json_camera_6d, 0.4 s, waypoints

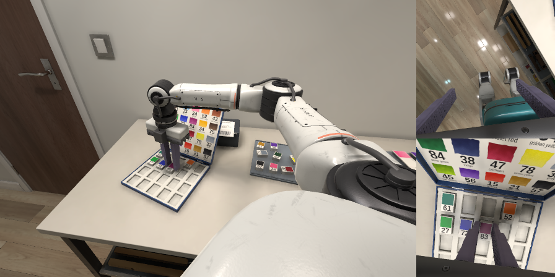R -124 90 652, 0 82 57, 89 27 -38, 25. L -236 156 54, 0 82 57, 57 -47 67, 128. Base. Head -55 35. Camera 477, 0 -82 -57
{"right": {"position": [-0.124, 0.090, 0.652], "rotation": [0.465, -0.508, 0.725, 0.886, 0.266, -0.381], "gripper": 0.025}, "left": {"position": [-0.236, 0.156, 0.054], "rotation": [-0.820, -0.328, 0.469, 0.573, -0.470, 0.671], "gripper": 0.128}, "base": [0.000, 0.000, 0.000], "head": [-0.960, 0.611]}

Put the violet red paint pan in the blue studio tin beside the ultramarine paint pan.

{"right": {"position": [-0.123, 0.093, 0.655], "rotation": [0.465, -0.508, 0.725, 0.885, 0.266, -0.382], "gripper": 0.040}, "left": {"position": [-0.236, 0.156, 0.054], "rotation": [-0.820, -0.328, 0.470, 0.573, -0.470, 0.672], "gripper": 0.128}, "base": [0.000, 0.000, 0.000], "head": [-0.958, 0.610]}
